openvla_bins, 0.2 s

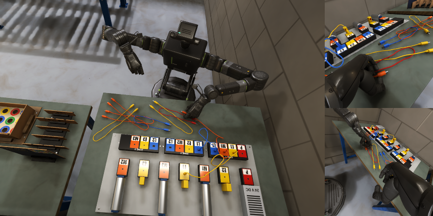R -136 -233 975, 16 36 92, 44 81 -39, 12, tips 17 28 106, 17 66 108, 6 44 74, -10 40 66, -21 39 59. L 152 34 1038, -44 28 85, 39 -79 47, 12, tips 18 -28 106, 17 -66 108, 6 -43 74, -10 -40 66, -21 -39 59. Base. Camera 1742, 8 -47 -88

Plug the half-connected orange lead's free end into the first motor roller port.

128 128 128 128 128 128 33 128 128 128 128 128 128 128 128 128 128 128 128 128 128 128 127 130 132 128 129 127 32 128 128 128 128 128 128 128 128 128 128 128 128 128 128 128 128 128 128
